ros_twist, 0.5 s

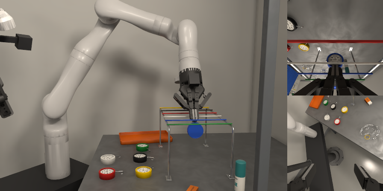R 402 3 273, -21 40 -89, 92 -21 -32, 85. L 558 519 174, 33 -38 -86, 76 65 0, 0. Camera 945 -211 355, -62 77 -15, 78 63 -1

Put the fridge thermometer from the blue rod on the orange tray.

right_twist: {linear: {x: 0.000, y: 0.000, z: 0.000}, angular: {x: 0.00, y: 0.00, z: 0.00}}
right_gripper: {position: 0.085}
left_twist: {linear: {x: -0.023, y: 0.027, z: 0.058}, angular: {x: 0.00, y: 0.00, z: 0.00}}
left_gripper: {position: 0.000}
